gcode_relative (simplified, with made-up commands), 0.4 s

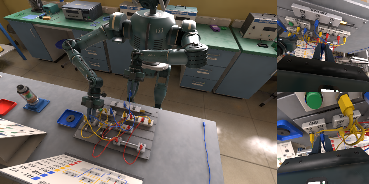R 573 -208 72, 66 0 -76, 0 100 0, 13. L 399 -23 165, 65 0 -76, 0 100 0, 13. Base. Camera 860 141 710, -65 -17 -74, -27 96 1

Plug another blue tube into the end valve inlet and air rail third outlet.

T1 G91 G1 X-1.3 Y0.3 Z-11.2 A-0.1 B-0.3 C0.0 S0.0
T2 G91 G1 X0.0 Y0.0 Z0.0 A0.0 B0.0 C0.0 S0.4
